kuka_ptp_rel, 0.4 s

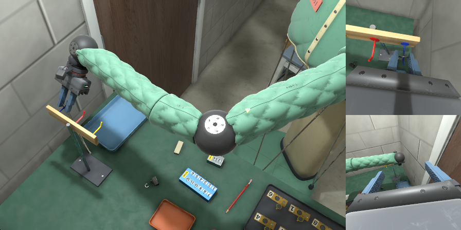R joints 60 70 -41 144 45 -60 -135, 640 -237 654, 88 38 -29, 43 -89 15, 110. L joints 78 13 -84 70 -142 92 94, 1012 -1 327, 50 38 -78, 61 -80 0, 25. Torso joints 874. Camera 826 731 1254, -14 -55 -83, -97 24 1

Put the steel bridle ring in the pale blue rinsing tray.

L: PTP_REL {A1 0.59, A2 -0.15, A3 0.35, A4 2.22, A5 0.44, A6 2.30, A7 1.03}
L: GRIP(20.7)
